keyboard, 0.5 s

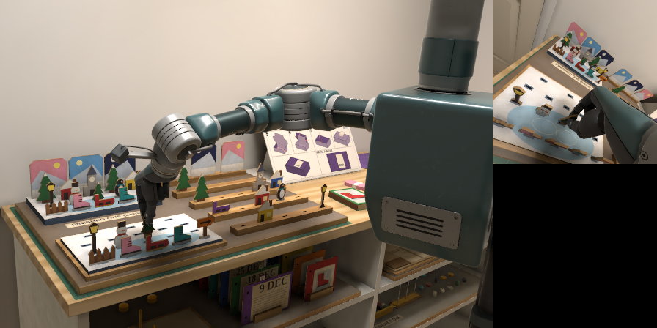R -184 394 952, 0 100 0, -52 0 85, 0, tips 16 39 124, 17 53 126, 7 45 63, -11 43 56, -22 42 51. Base. Camera 1280, 2 27 96, 100 -6 0

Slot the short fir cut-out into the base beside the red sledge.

> a1 f11 w1 i1 e3 j1
